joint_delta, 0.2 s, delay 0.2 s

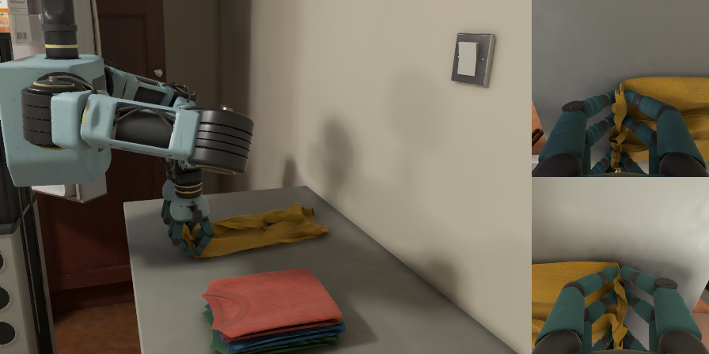R joints 86 27 -113 126 -110 72 94, 294 -44 800, 2 3 -100, -99 -16 -2, 0, tips 19 -10 129, 19 6 128, -19 8 128, -19 -9 129. L joints 73 36 -103 132 -118 82 109, 280 73 801, 3 -2 -100, 99 16 3, 1, tips 19 10 128, 19 -7 128, -19 -10 128, -19 8 128. Torso joints 661. Base. Camera 233 -1050 1292, 22 93 -30, 98 -22 2

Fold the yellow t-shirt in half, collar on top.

R530513548504594530463500t500517492i500477485m500473484r500526484 L530519551516595518475499t500484492i500523485m500525485r500475485
